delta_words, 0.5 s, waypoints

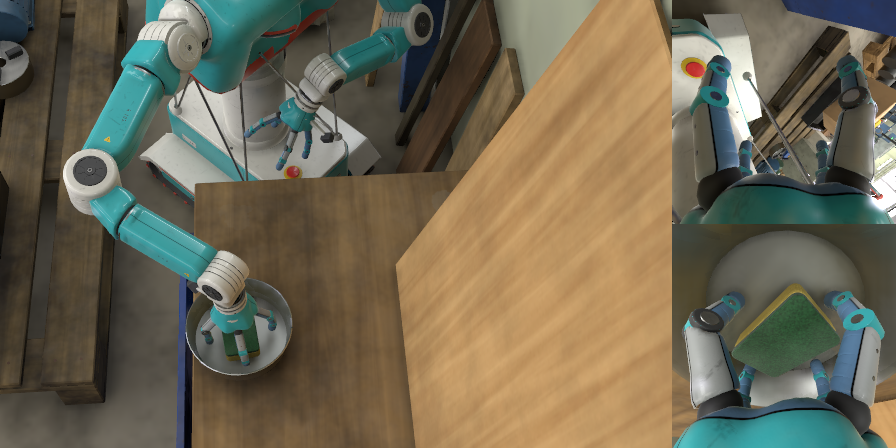R -161 1664 728, 7 100 -5, 98 -5 21, 104, tips 0 -59 123, 60 0 123, 0 59 123, -60 0 123. L -111 1763 1233, -50 82 -27, 11 -24 -96, 126, tips 0 73 123, 73 0 123, 0 -73 123, -73 0 123. Camera 2245, 1 86 50, 100 -1 0

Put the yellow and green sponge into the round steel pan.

R up 50 tipaway 0 open 1t500501499i500500500m500501500r500500501 L away 1 tipaway 0
